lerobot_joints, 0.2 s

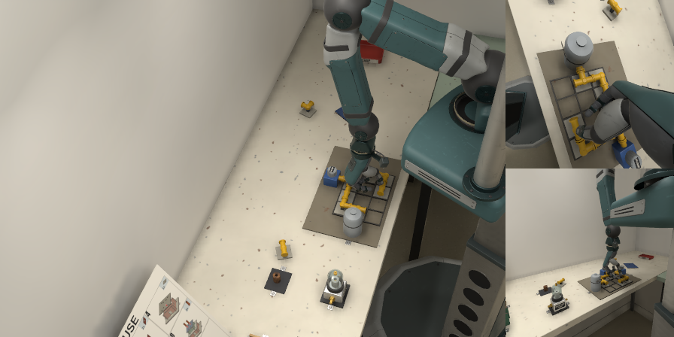R joints -27 60 134 -14 -27, 262 102 854, -35 -48 -80, 47 64 -60, 10, tips 15 29 124, 15 66 126, 7 43 71. Torso joints 819. Base. Camera -383 1043 2315, 50 -40 -77, -71 -70 -9
{"j1.pos": -27.3, "j2.pos": 59.5, "j3.pos": 134.4, "j4.pos": -14.1, "j5.pos": -26.5, "grip.pos": 11, "thumb_x.pos": 15.3, "thumb_y.pos": 28.8, "thumb_z.pos": 124.4, "index_x.pos": 14.8, "index_y.pos": 65.6, "index_z.pos": 125.8, "middle_x.pos": 6.7, "middle_y.pos": 42.8, "middle_z.pos": 71.0, "t1.pos": 818.6, "forward.pos": 0.0, "left.pos": 0.0, "turn_left.pos": 0.0}

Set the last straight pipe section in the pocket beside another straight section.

{"j1.pos": -33.5, "j2.pos": 56.2, "j3.pos": 130.5, "j4.pos": -6.7, "j5.pos": -14.8, "grip.pos": 11, "thumb_x.pos": 15.3, "thumb_y.pos": 29.0, "thumb_z.pos": 124.4, "index_x.pos": 14.7, "index_y.pos": 65.4, "index_z.pos": 125.7, "middle_x.pos": 5.8, "middle_y.pos": 42.8, "middle_z.pos": 73.0, "t1.pos": 818.6, "forward.pos": 0.0, "left.pos": 0.0, "turn_left.pos": 0.0}
